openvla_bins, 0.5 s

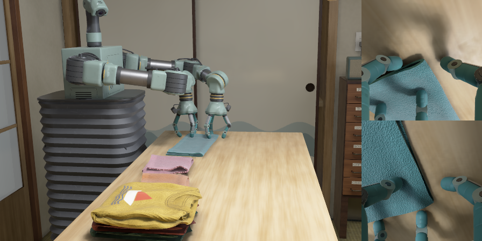R 34 59 1966, 7 99 10, -36 -7 93, 60, tips 0 -38 146, 33 19 147, -33 19 146. L 152 63 1933, -4 99 13, 97 7 -22, 60, tips 0 37 147, 33 -19 146, -33 -19 146. Base. Camera 1290, -3 -98 -20

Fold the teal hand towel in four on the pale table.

129 129 125 125 128 127 62 128 136 126 119 122 125 137 122 125 126 129 126 126 128 130 46 128 125 129 125 130 129 131 130 129 128 128 128
